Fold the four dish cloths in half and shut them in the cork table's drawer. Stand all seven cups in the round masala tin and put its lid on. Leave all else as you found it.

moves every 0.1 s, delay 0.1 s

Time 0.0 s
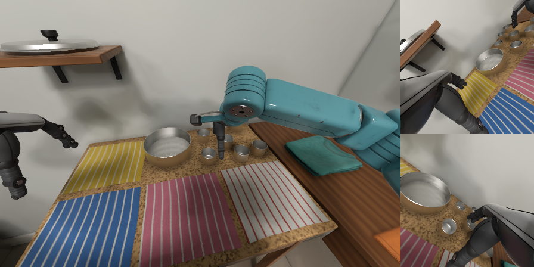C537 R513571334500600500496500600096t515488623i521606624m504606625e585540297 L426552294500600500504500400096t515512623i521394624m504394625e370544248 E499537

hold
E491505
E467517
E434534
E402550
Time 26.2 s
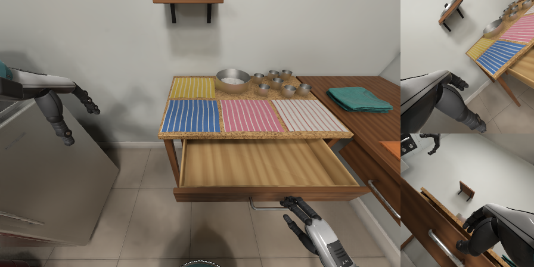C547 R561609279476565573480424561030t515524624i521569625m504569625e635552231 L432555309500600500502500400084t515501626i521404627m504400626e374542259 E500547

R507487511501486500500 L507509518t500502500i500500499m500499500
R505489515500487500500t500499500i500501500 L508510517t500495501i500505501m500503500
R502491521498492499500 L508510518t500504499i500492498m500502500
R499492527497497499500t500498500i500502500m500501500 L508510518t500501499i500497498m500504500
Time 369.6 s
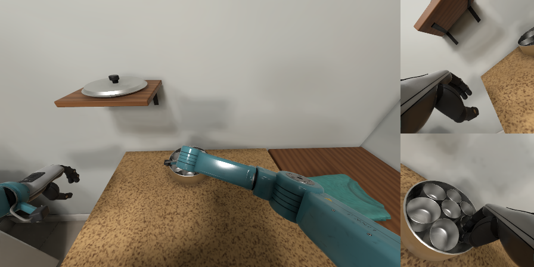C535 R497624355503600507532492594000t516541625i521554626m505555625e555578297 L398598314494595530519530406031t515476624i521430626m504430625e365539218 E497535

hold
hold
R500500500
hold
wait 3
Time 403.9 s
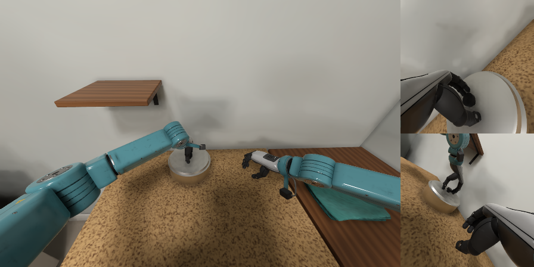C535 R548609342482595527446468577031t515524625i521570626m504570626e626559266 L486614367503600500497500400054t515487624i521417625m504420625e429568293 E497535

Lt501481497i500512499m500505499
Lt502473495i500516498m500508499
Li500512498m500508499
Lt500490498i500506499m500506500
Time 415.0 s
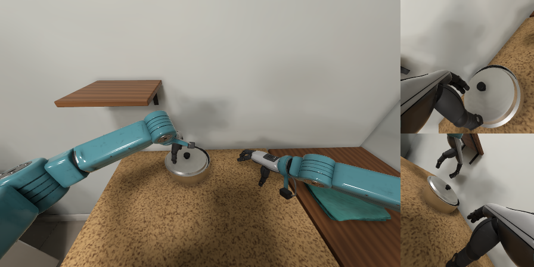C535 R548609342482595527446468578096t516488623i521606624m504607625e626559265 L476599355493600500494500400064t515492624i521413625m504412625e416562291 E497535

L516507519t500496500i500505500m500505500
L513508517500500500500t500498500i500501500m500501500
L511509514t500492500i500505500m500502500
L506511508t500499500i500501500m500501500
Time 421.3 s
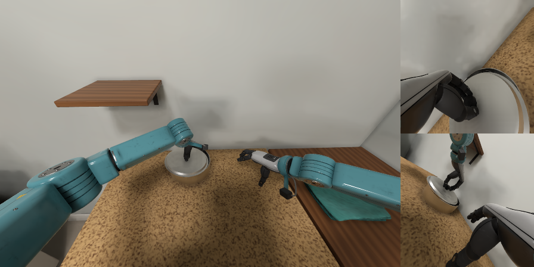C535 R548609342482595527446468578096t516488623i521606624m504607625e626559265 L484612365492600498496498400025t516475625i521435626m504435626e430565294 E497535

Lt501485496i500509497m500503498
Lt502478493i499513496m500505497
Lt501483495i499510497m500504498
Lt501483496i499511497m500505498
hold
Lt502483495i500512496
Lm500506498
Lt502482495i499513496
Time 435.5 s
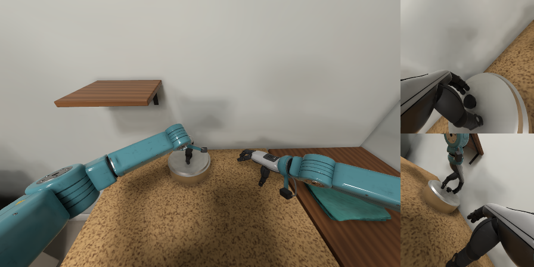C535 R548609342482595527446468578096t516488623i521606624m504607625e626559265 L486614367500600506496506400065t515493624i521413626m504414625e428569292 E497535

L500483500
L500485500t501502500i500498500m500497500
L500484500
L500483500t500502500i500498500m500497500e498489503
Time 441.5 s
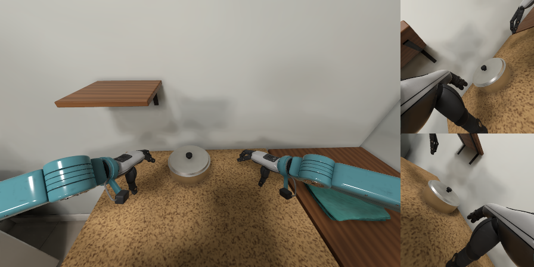C535 R548609342482595527446468577096t516488623i521606624m504607625e626559266 L449596323506597523476524406096t515511623i521396625m504395626e375562255 E497535

L488499486
L496500495
hold
hold
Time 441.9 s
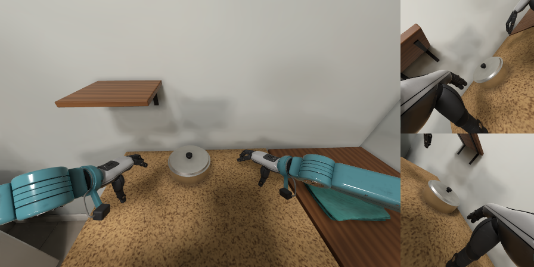C535 R548609342482595527446468578096t516488623i521606624m504607625e626559266 L446596319506597524475525406096t515513623i521394624m504394626e372560249 E497535

L500500500
hold
hold
hold
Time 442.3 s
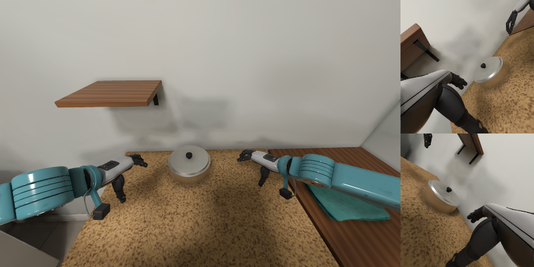C535 R548609342482595527446468578096t516488623i521606624m504607625e626559266 L446596319506597524475525406096t515513623i521394624m504394626e372560250 E497535

hold
hold
hold
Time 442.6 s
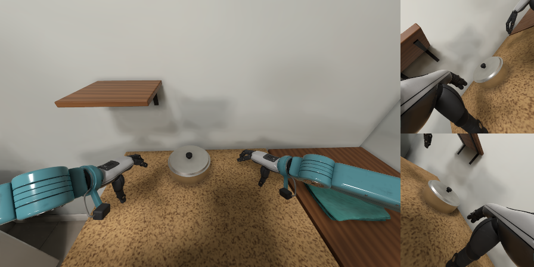C535 R548609342482595527446468578096t516488623i521606624m504607625e626559266 L446596319506597524475525406096t515513623i521394624m504394626e372560250 E497535

hold
hold
hold
hold
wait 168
done
